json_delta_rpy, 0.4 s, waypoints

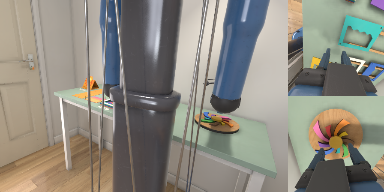R 440 -240 94, 0 0 -100, -99 -12 0, 78. L 389 216 69, 0 0 -100, 99 -11 0, 37. Base. Camera -483 -134 379, 90 34 -28, 37 -93 6

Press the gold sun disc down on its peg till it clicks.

{"right": {"position": {"x": 1.1, "y": -0.4, "z": 9.3}, "rotation": {"roll": 0.0, "pitch": 0.0, "yaw": 0.1}}, "left": {"position": {"x": 0.1, "y": -0.2, "z": -0.1}}, "base": {"forward": 0.0, "left": 0.1, "turn_left": 0.0}}
